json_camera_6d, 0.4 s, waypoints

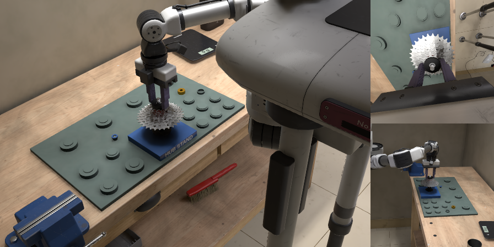R -74 -63 1208, 4 79 61, 75 38 -54, 39. Base. Camera 840, -6 -79 -62
{"arm": {"position": [-0.074, -0.063, 1.208], "rotation": [0.656, -0.483, 0.580, 0.753, 0.376, -0.539], "gripper": 0.039}, "base": [0.000, 0.000, 0.000]}

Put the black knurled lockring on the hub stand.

{"arm": {"position": [-0.074, -0.063, 1.208], "rotation": [0.854, -0.348, 0.387, 0.519, 0.506, -0.689], "gripper": 0.021}, "base": [0.000, 0.000, 0.000]}
